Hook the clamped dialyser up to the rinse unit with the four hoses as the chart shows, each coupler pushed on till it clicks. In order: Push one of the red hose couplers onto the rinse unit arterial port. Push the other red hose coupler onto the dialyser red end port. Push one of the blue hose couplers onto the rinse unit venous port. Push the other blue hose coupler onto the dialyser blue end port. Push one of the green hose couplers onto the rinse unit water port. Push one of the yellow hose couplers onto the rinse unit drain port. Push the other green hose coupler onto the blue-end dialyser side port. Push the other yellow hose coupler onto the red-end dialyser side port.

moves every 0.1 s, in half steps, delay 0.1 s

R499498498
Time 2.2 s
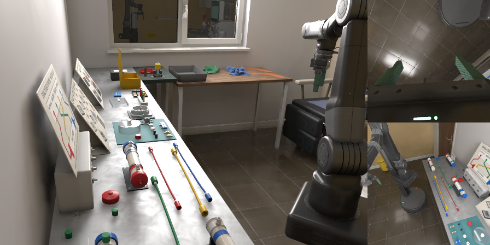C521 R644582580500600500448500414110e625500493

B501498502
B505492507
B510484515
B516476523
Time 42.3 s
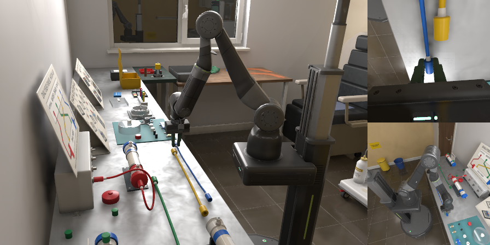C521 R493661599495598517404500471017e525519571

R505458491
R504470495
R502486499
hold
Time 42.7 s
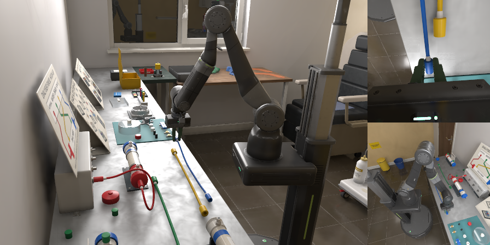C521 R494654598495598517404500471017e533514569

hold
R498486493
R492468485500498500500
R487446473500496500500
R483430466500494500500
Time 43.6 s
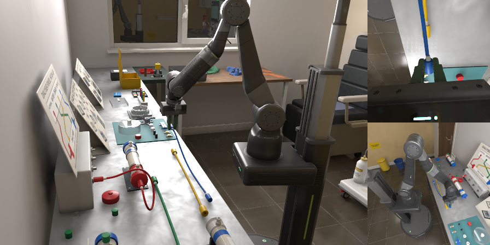C521 R489636590494598517406500467017e549505563

R465410440498494499500
R462416437500492500500
R459422432500490500500
R456426427500488500500
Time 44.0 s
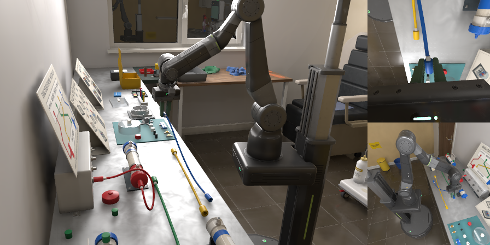C521 R480614576493598516408500461017e558502559

R454432422498488499500
R452436420498488499500
R451440417500488500500
R451442417500486500500
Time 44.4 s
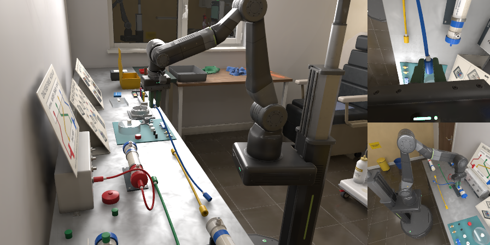C521 R470599559492599515412500453017e558502555

R451444415500486500500
R451442417499488502500
R451442417499488502500
R453442418498488499500
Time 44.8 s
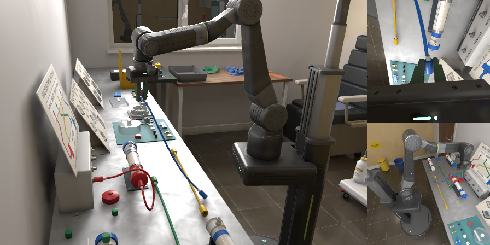C521 R459587541491598515416501445017e552505548

R451442417498486499500
R447448424500484500500
R443468451499478502500
R444492484499470502500
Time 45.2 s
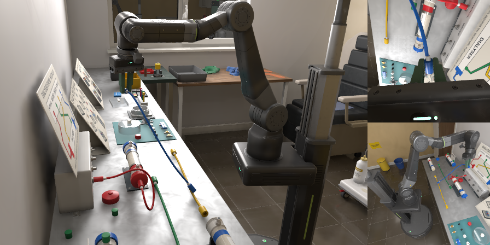C521 R448575523490599514423501437017e543511540

R453518526500466500500
R460540551498464499500
R467556563498462501500
R473562565499462502500
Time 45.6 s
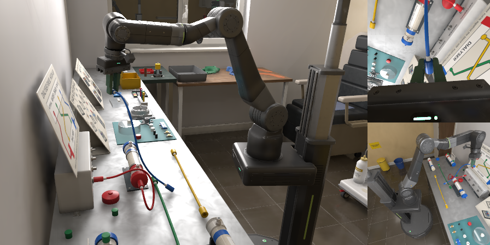C521 R437578526487599511440501420017e535515540

R481562553502464501500
R485560537500464500500
R492558527500462500500
R496558522500462500500
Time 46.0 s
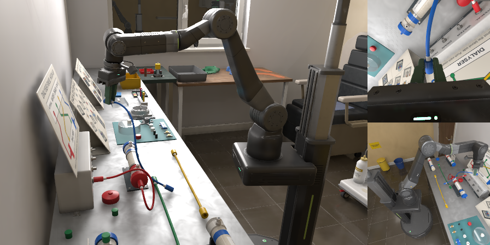C521 R432592536484599506464500407017e531516544

R499558516499464502500
R498560514499464502500
R498560514500464500500
R496560513500466500500
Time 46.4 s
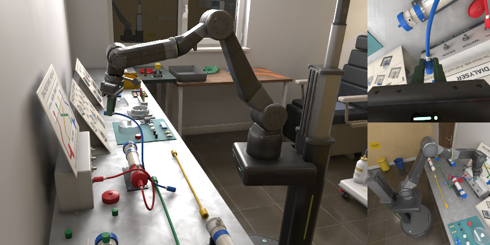C521 R431605540483598502491500400017e529518546

R494564513500472500500
R492568514500476500500
R487574517500480500500
R484574518499482502500
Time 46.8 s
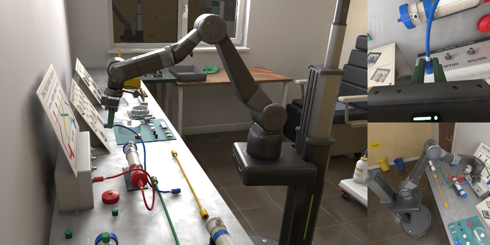C521 R429619543483599498513500401017e523522547

R483574516499484502500
R484570514499486502500
R483558510499490502500
R484546504500494500500
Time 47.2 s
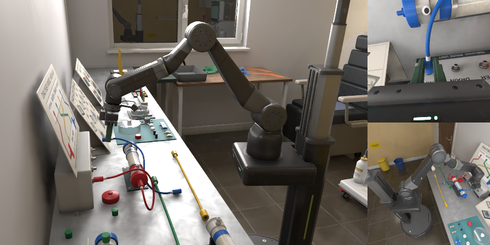C521 R425635546483598495525500403017e515529548

R488536499
R488530497
R494516498501500502500
hold
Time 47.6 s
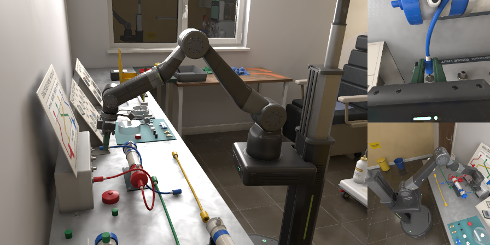C521 R422644547483598495528500404017e509535548

hold
hold
hold
hold
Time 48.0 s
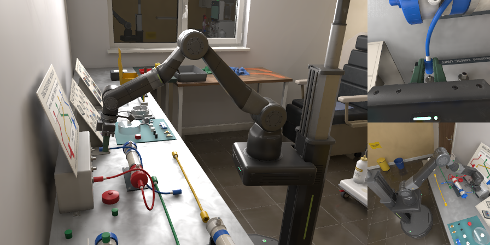C521 R422645547483598496528501404017e509535547

hold
hold
hold
hold
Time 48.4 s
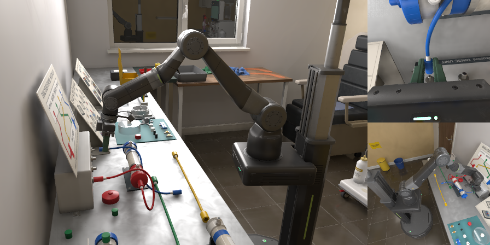C521 R422645547483598496528501404017e509535547

hold
hold
R500498500
R498498501498498499500
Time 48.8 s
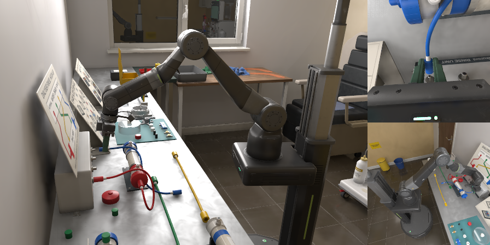C521 R422645547483598496528501404017e509535547

R494496500
R492498500499498498500
R490498497
R490498497
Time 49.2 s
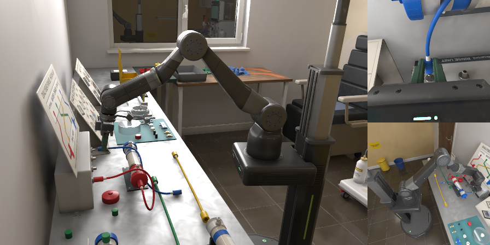C521 R420644546484598494529499404017e508536548

R490498497
R490498497
R490498497
R490498497499500502500
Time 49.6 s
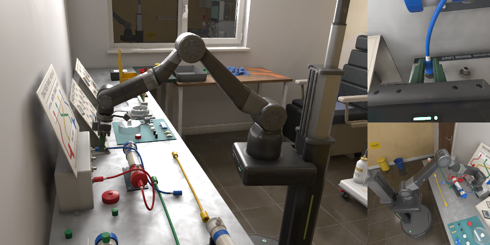C521 R418644546484599494529499404017e507538547

R488498497
R485498496501500504500
R483498495
R481498495498500506500
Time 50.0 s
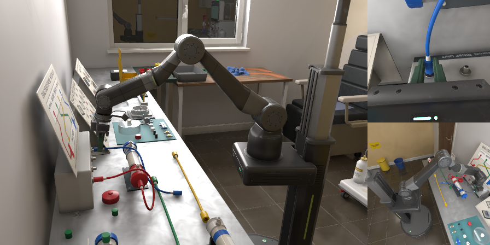C521 R417644545484599495529500404017e506540547

R477498493
R475498493
R471498492
R469498491
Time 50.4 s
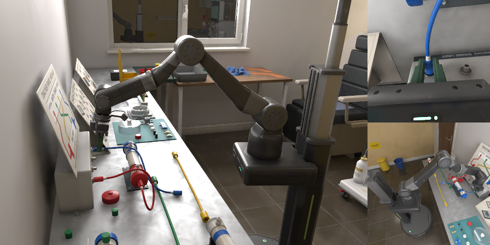C521 R416644545485599495529499404017e505541547

R469498491497500510500
R467498491
R463498490
R496504499500500500500
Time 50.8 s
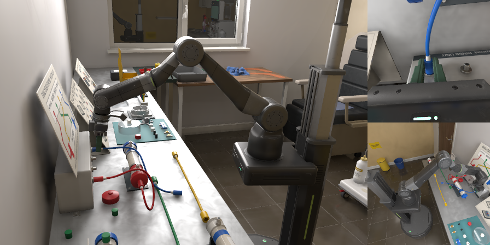C521 R415644545485599494529499404017e504542547

hold
hold
hold
hold
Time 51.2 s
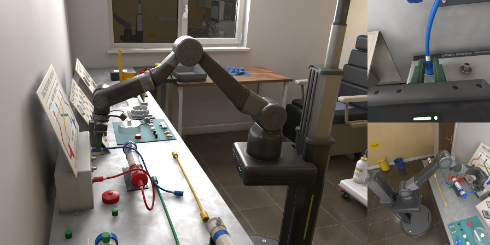C521 R415644545486599495529499404017e504541547

hold
R496504499
R500504500
R502504501
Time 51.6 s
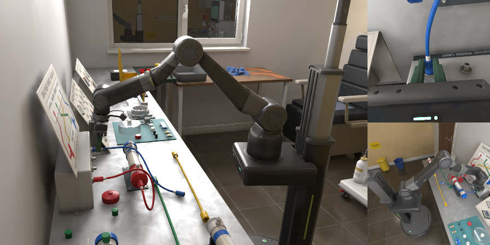C521 R415644545486599495529499404017e504541547

R506504502
hold
hold
hold
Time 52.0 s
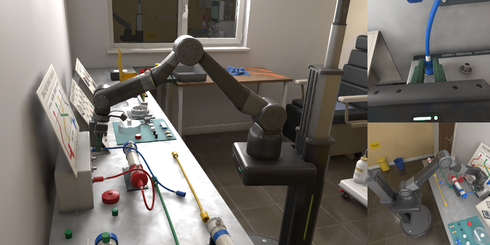C521 R415644545485599494529499404017e505540547

hold
hold
hold
hold
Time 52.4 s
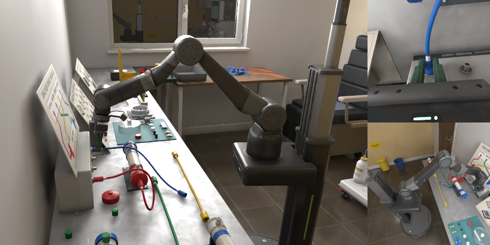C521 R415644545485599494529499404017e505540547

hold
hold
hold
hold
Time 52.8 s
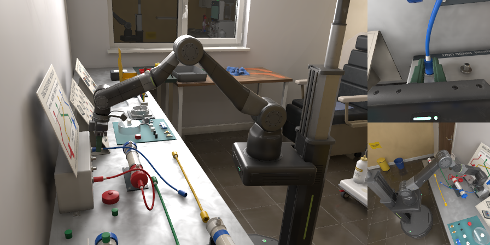C521 R415644545485599494529499404017e505540547

hold
hold
hold
hold
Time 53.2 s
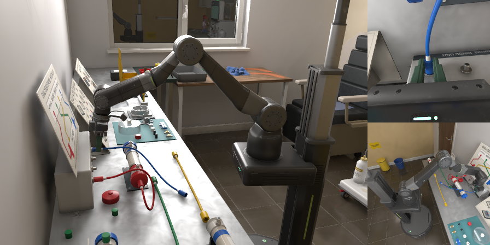C521 R415644545485599494529499404017e505540547

hold
hold
hold
hold
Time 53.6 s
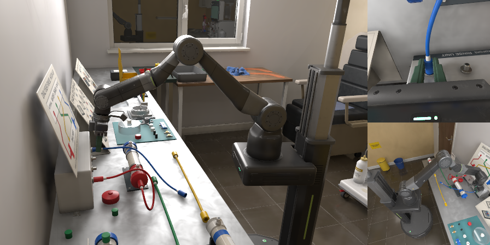C521 R415644545485599494529499404017e505540547

hold
hold
hold
hold
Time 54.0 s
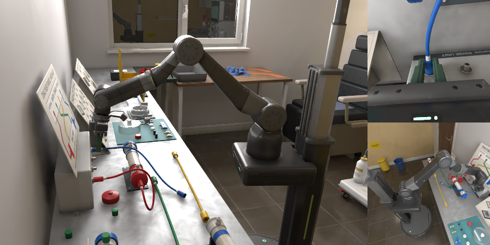C521 R415644545485599494529499404017e505540547

hold
hold
hold
R504502501
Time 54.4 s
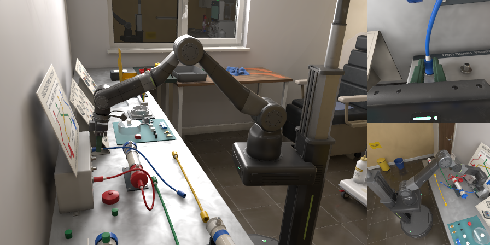C521 R415644545485599494529499404017e505540547

R504502501501500498516
hold
hold
hold
R502498501
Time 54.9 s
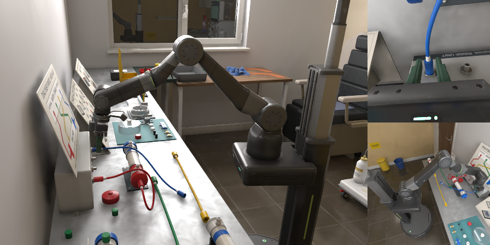C521 R415645545485599494529499404033e505541547

R506486502
R510470501500500500506
R523454500500502500500
R535450495499504498500
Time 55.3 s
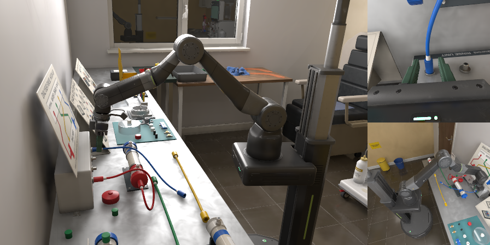C521 R416642545485599494529499404039e506539547

R548462485493512494500
R562480474489522488500
R573494465488528484500
R580500460488530484500
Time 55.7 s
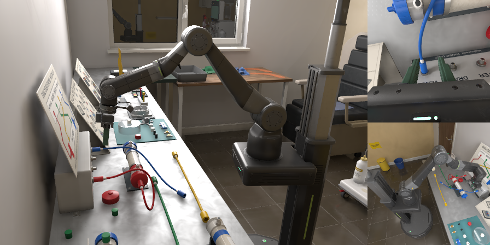C521 R424635543488599492523495403039e513531547

R582504459488530482500
R582502459488530482500
R581502459491530481500
R581502459493530481500
